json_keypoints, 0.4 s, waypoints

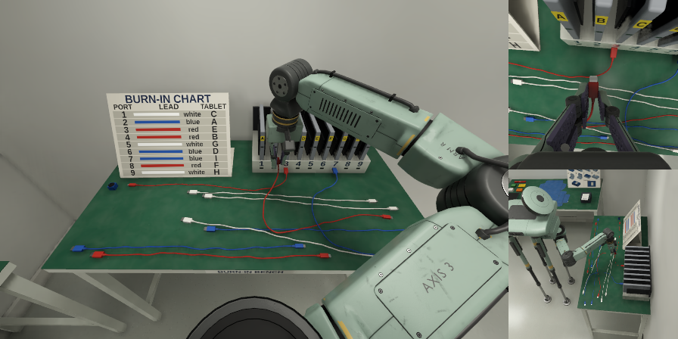R 699 -72 955, 13 1 -99, 8 -100 0, 15. Base. Head 0 43. Camera 238 0 1350, 73 0 -69, 0 -100 0
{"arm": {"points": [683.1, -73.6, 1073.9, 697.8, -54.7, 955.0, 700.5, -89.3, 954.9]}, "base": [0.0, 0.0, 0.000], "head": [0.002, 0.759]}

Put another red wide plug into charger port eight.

{"arm": {"points": [682.8, -214.0, 1041.4, 703.4, -204.8, 923.1, 703.2, -224.8, 923.3]}, "base": [0.2, -0.1, 0.000]}
